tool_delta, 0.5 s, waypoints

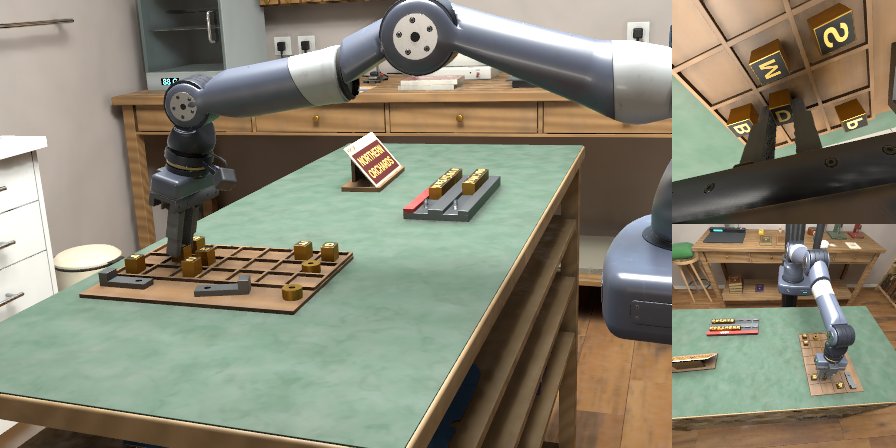R -257 353 1219, -22 97 11, -44 0 -90, 19. Base. Camera 1243, -2 26 96, 100 6 0

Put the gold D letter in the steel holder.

R494496468500500499481 B500500500
